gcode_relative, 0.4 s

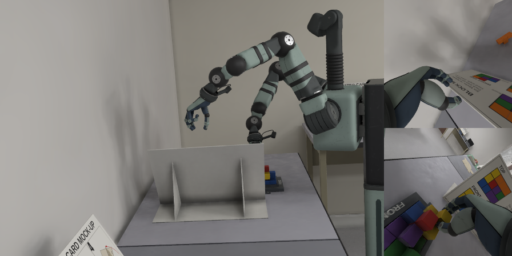R 354 81 90, 0 0 -100, -35 94 0, 21, tips 12 22 104, 20 55 106, 5 55 105, -8 36 47. L 468 402 335, 0 0 -100, -100 -1 1, 35, tips 13 -16 104, 20 -63 105, 5 -63 105, -8 -34 55. Base. Camera -262 1930 655, 44 -88 -19, -90 -43 -8

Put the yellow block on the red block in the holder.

T1 G91 G1 X-0.1 Y1.0 Z-6.1 A0.0 B0.0 C0.0 S6.1
